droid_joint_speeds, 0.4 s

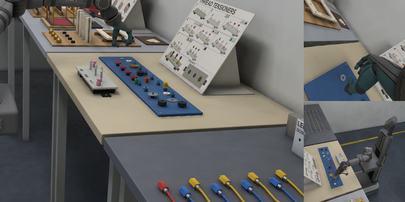R joints 114 -61 106 67 68 50 -18, 600 290 55, 4 1 -100, 96 29 4, 17, tips 14 19 91, 14 61 92, 6 36 62. Torso joints 438. Base. Camera 35 -1536 470, 34 89 -31, 94 -33 8

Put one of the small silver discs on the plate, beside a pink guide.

[-0.01, -0.01, 0.01, 0.02, 0.01, -0.02, -0.01, 0.78, 0.000, 0.000, 0.000, 0.000, 0.000, 0.000, 0.000, 0.000, 0.000, 0.000, 0.000, 0.000, 0.000]
